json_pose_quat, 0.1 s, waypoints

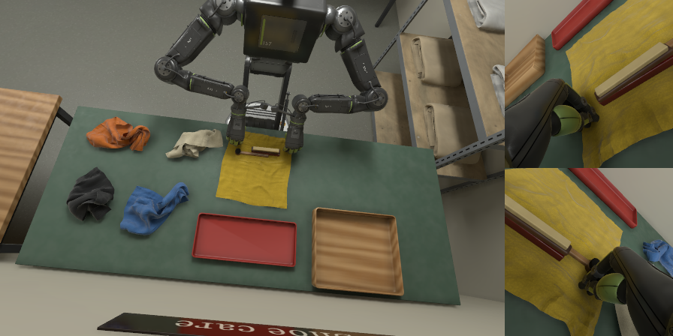R 420 -115 15, 3 -1 -100, 100 0 3, 0, tips 14 54 122, 22 50 125, 3 48 125, -12 47 122, -27 49 110. L 428 101 15, 3 0 -100, -100 -1 -3, 0, tips 13 -55 122, 22 -48 125, 3 -47 126, -13 -47 122, -28 -49 109. Base. Camera 899 -91 1005, -34 4 -94, -9 99 8
{"right": {"position": [0.420, -0.115, 0.015], "rotation": [0.013, 0.706, 0.708, 0.008], "gripper": 0.000, "thumb": [0.014, 0.054, 0.122], "index": [0.022, 0.050, 0.125], "middle": [0.003, 0.048, 0.125], "ring": [-0.012, 0.047, 0.122], "little": [-0.027, 0.049, 0.110]}, "left": {"position": [0.428, 0.101, 0.015], "rotation": [0.011, -0.709, 0.705, -0.012], "gripper": 0.000, "thumb": [0.013, -0.055, 0.122], "index": [0.022, -0.048, 0.125], "middle": [0.003, -0.047, 0.126], "ring": [-0.013, -0.047, 0.122], "little": [-0.028, -0.049, 0.109]}, "base": [0.000, 0.000, 0.000]}

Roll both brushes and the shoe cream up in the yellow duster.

{"right": {"position": [0.404, -0.116, 0.013], "rotation": [0.008, 0.706, 0.708, 0.004], "thumb": [0.020, 0.086, 0.103], "index": [0.018, 0.026, 0.114], "middle": [0.005, 0.036, 0.119]}, "left": {"position": [0.413, 0.101, 0.015], "rotation": [0.008, -0.710, 0.705, -0.011], "thumb": [0.021, -0.086, 0.102], "index": [0.018, -0.027, 0.114], "middle": [0.005, -0.036, 0.119]}}
